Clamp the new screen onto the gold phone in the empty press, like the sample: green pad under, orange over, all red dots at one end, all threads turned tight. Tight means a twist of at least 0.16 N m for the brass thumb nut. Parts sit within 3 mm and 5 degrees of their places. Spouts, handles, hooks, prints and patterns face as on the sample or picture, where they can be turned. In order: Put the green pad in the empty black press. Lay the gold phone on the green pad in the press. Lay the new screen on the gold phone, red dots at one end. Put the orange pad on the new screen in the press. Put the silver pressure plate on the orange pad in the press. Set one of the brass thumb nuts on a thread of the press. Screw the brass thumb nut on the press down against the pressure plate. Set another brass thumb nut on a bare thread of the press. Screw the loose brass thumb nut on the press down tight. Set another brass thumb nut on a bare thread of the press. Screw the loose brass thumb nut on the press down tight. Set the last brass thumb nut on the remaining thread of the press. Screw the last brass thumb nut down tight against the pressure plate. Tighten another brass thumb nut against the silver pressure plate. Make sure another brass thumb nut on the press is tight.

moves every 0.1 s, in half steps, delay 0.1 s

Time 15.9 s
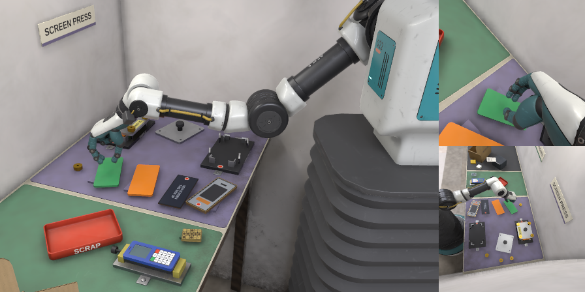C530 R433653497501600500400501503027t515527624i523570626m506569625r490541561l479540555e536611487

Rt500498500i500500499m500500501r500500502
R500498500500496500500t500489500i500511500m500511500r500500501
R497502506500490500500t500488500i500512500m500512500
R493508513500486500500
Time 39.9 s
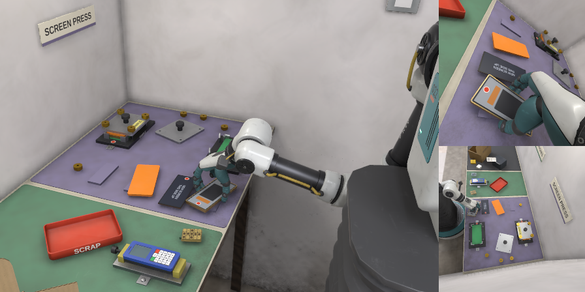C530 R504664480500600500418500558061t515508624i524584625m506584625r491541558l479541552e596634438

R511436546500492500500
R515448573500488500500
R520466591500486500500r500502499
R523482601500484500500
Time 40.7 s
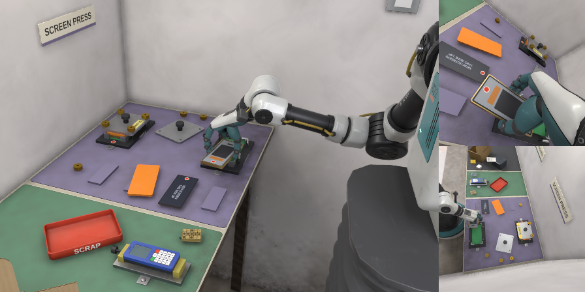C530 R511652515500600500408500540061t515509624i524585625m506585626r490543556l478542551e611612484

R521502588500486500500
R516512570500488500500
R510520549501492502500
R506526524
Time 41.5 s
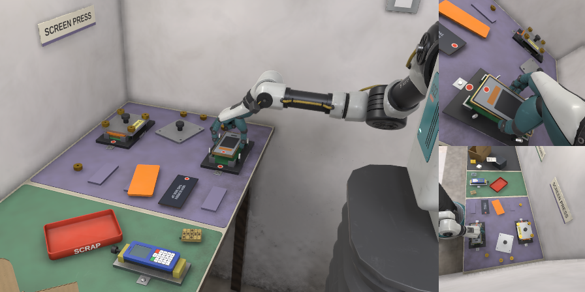C530 R516659535500600500404500529061t515509624i524585625m506585626r490543556l478542551e610606491

hold
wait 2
R500500496t500519498
R500502496
R501504497
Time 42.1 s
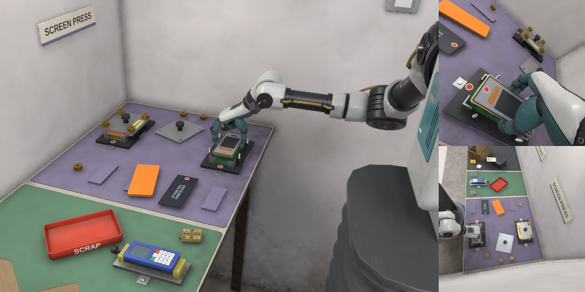C530 R516660534500600500404500529061t515509624i524585625m506585626r490543556l478542551e610607490

R501504497
R501506497
R499506498
R499504498
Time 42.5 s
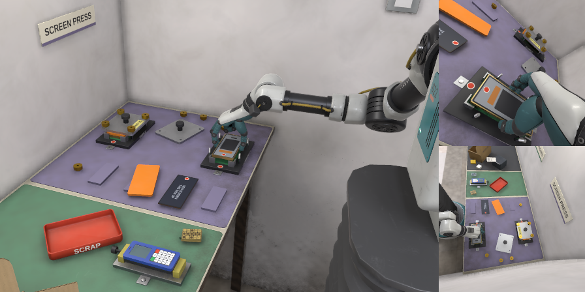C530 R516662534500600500404500529061t515509624i524585625m506585626r490543556l478542551e609608489

R499504498
R501506497
R501506497
hold
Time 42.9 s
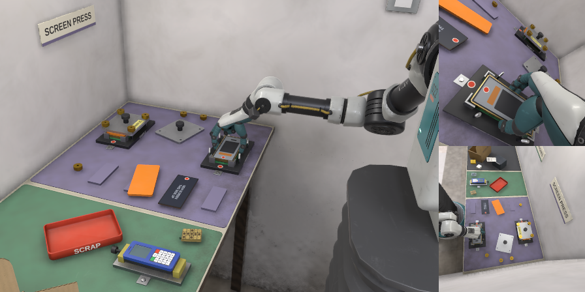C530 R516664534500600500404500529061t515509624i523585625m506585626r490543556l478542551e608609488

R501496497
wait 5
Rt500518498i500491499m499491498
Rt500508500i500496500m500496499
Rt500499500i500501500m501500500
Rt500498500i500503500m500502500
Rt500496500i500504500m500504500
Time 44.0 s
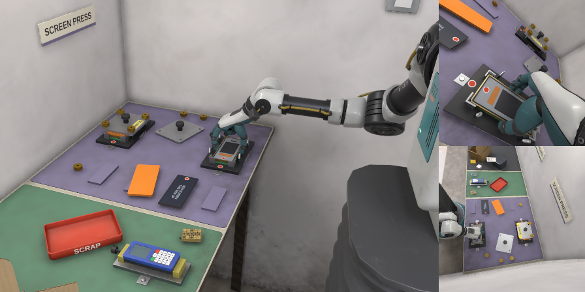C530 R516664534500600500404500529065t515507624i524586625m507586625r490543556l478542551e609609488

Rt500494500i500507500m500507500r500498502l500499502
Ri500504500r500499504l501497503
Rt500497500m500503500r500497504l500498505
Rr500499505l500499503
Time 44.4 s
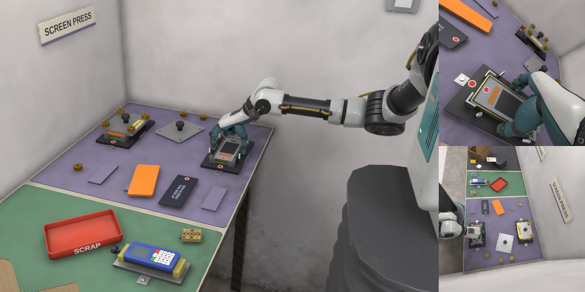C530 R516664534500600500404500529076t515501624i524592625m506592625r490541559l479539554e609609488

Rr500500504l500500502
Rt500501500r500500504l501500502
Rr500500502
Rr500500502l501500502
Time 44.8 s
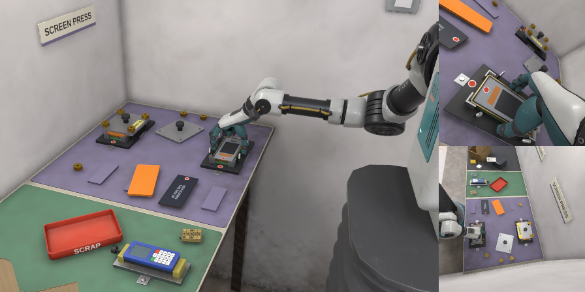C530 R516664534500600500404500529075t515502624i524592625m506592625r490541564l479539558e609609488

Rr500500502l500500502
R499484498
R501464497500498500500t500501500i500499500m500499500
R508450494500490500500t500504500i500498500m500498500
R516446487500478500500t500509501i500496501m500496500r500500498l500500499
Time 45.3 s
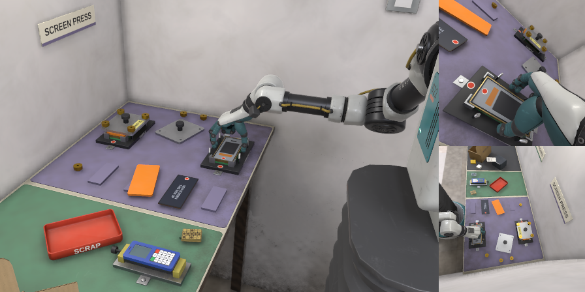C530 R516660534500600500404500528074t515502624i524591625m506592625r490540566l478539559e611605492

R521452480500470500500t500499500i500500501m500499500r500499500l501500500
R523464479500464500500t500497500i500501500
R525476478498462501500r500500501l500500501
R523482479498464501500
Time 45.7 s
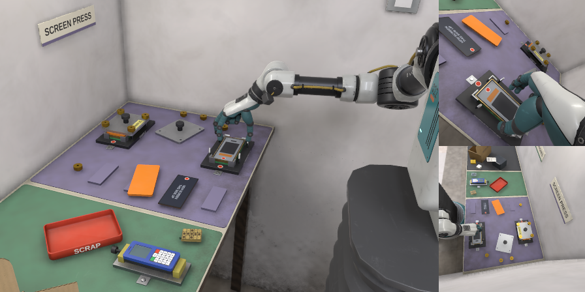C530 R520652531500600501400500508071t515504625i524590626m506590625r490540566l479539559e617594499

R523486479500464500500
R525490478500462500500
R525492478499462498500
R525492478499464498500
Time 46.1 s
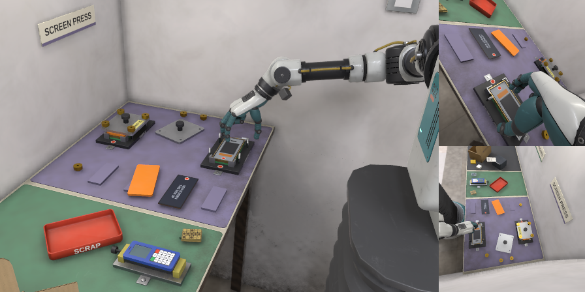C530 R526649526500600501403500476073t515503625i524591626m506590625r490540566l478539560e621579505

R525492478500464500500
R525494478500462500500
R526496480499462498500
R525496478499462498500
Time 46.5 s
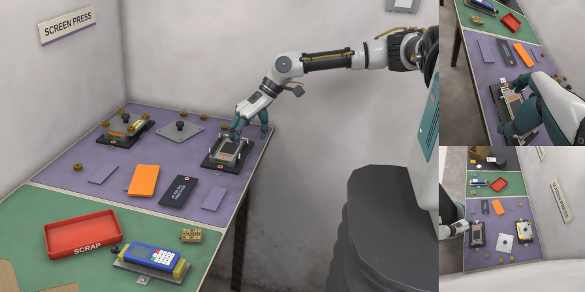C530 R531649522500600500413500450073t515503625i524591626m506590625r490540566l478539560e620574507

R525496478500464500500
R525496478500464500500
R526496480500462500500
R525496478499462498500
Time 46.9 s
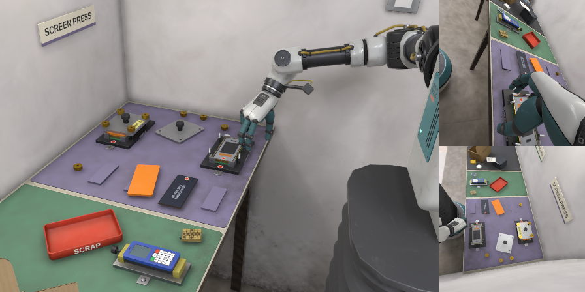C530 R536648518500600500431500428073t515503625i524591626m506590625r490540566l478539560e620574507

R525496478499464498500
R525498478500464500500
R525498478500464500500
R526496477499464498500
